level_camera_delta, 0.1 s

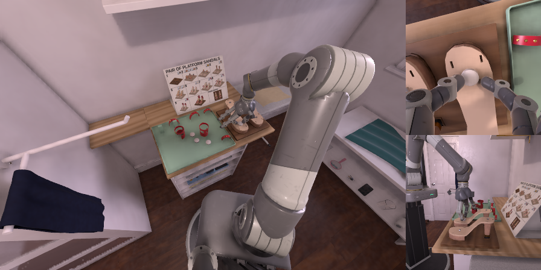R 230 680 578, 0 100 0, -98 0 -18, 25, tips 0 -26 176, 30 125 157, 0 23 178, -30 125 157. Camera 757, 0 82 57, 100 0 0

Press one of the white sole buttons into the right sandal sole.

R497496498500500500502t500499500i500500500m500500500r500501500
